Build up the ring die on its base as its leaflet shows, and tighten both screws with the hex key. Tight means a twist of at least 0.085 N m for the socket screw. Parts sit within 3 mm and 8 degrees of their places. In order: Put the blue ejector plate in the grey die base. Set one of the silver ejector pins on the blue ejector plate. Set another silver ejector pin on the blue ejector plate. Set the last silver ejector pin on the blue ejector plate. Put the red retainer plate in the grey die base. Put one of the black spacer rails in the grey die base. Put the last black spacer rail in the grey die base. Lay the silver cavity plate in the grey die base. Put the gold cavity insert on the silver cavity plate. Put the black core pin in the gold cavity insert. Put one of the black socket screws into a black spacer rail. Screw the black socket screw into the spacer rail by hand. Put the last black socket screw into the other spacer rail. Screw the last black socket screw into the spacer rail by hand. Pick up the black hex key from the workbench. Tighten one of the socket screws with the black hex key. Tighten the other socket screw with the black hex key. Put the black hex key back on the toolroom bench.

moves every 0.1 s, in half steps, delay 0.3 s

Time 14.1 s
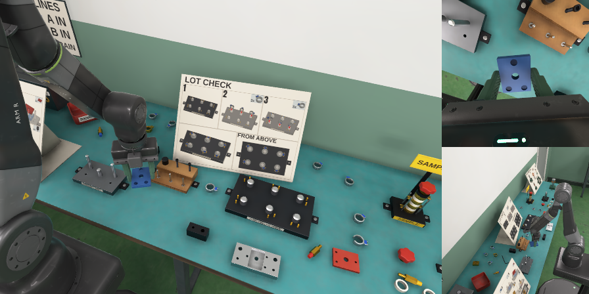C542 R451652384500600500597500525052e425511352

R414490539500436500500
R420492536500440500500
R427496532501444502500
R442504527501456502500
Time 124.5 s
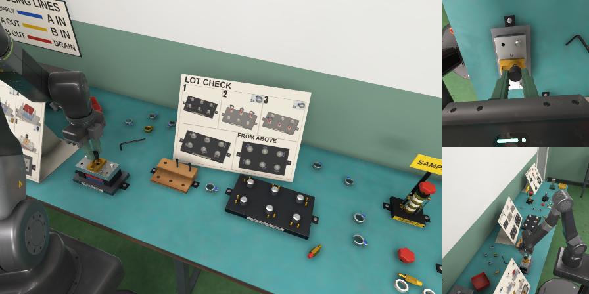C542 R414651403500600500535500594021e406513357

R501502497
R502504499
R502504499
R502504499
R501504497
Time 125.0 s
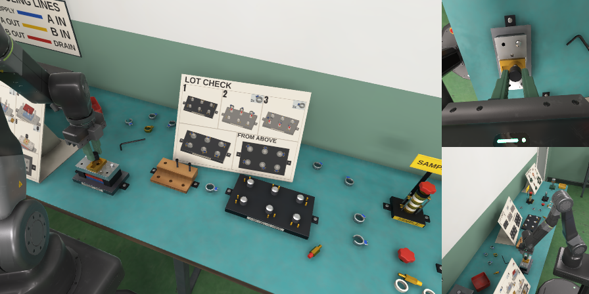C542 R414652402500600500535500594021e406513357

R501504497
R499506498
R500508500
R500508500
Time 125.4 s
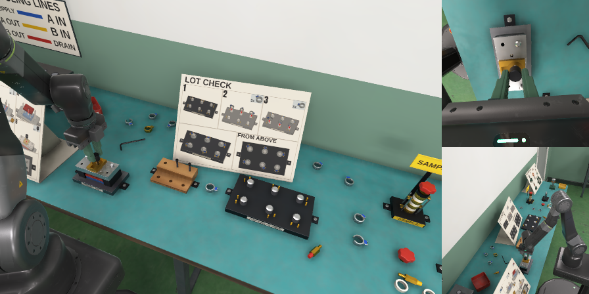C542 R414653402500600500535500594021e406513358

R500506500
R499506498
R499508498
R499508498
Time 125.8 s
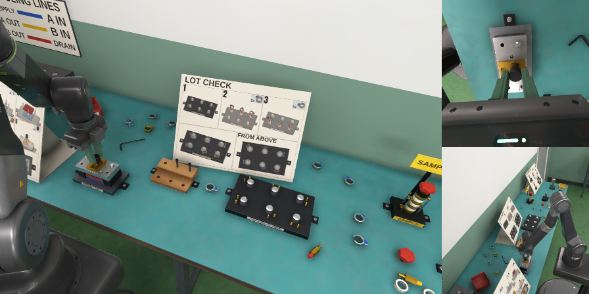C542 R414655402500600500535500594021e405514360

R500508500
R500506500
R499504498
hold
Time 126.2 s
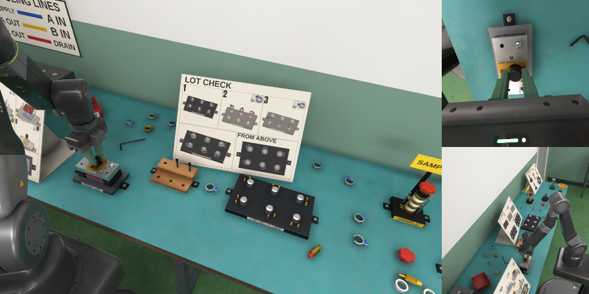C542 R414657402500600500535500594021e405515362

hold
R499498498
hold
hold
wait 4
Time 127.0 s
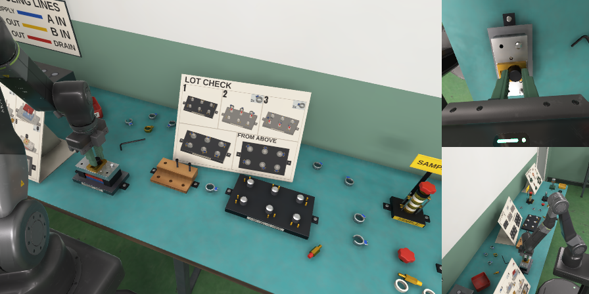C542 R414657402500600500535500594021e405516363

hold
R499500498500500500517
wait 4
R502498499
hold
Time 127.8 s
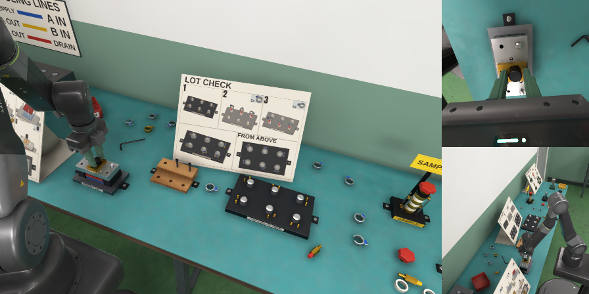C542 R414657402500600500535500594037e405516363

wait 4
R501500497
hold
hold
R502496499
R502482499
R506466499
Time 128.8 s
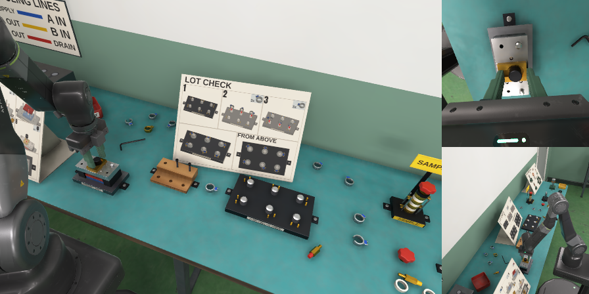C542 R414658402500600500535500594038e405516363

R522464500
R542470503500500500488
R567478509
R589486511
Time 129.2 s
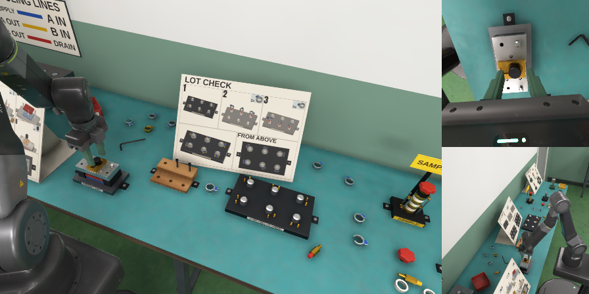C542 R415654403500600500535500594038e406514359

R604494515
R613498515
R617500515
R617500515
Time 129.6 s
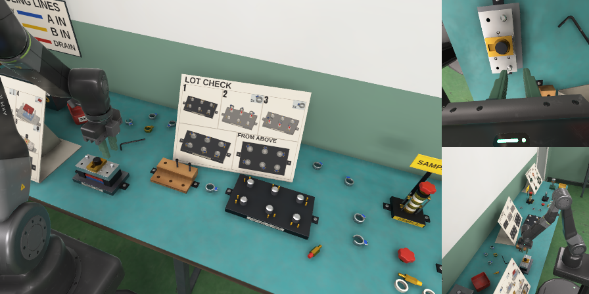C542 R429649404500600500535500594026e413512357

R615504514
R607508513
R589516511
R564524508
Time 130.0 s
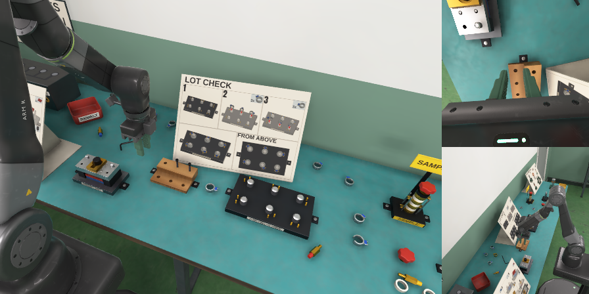C542 R454649408499600500535501594026e426515361

R536530504
R512528501
R502516499
R499504498502500499500
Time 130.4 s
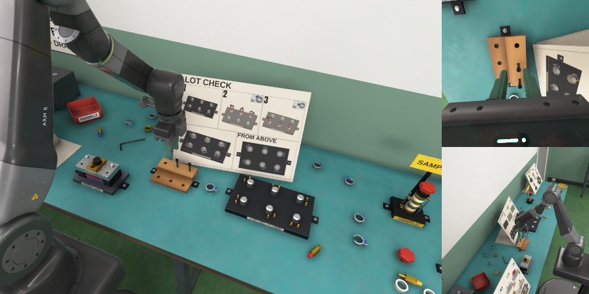C542 R473652410500600499535501594026e437520367

hold
hold
hold
hold
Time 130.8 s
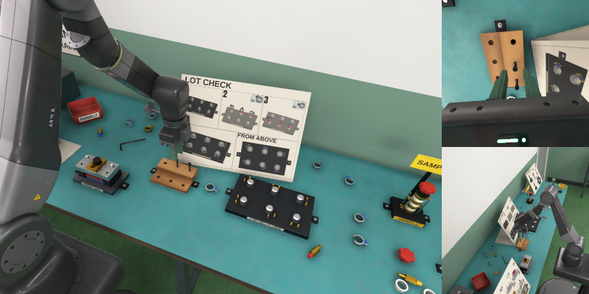C542 R475656411500600500535500594026e439523370

hold
R497500499
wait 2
R499498498
hold
R499504498
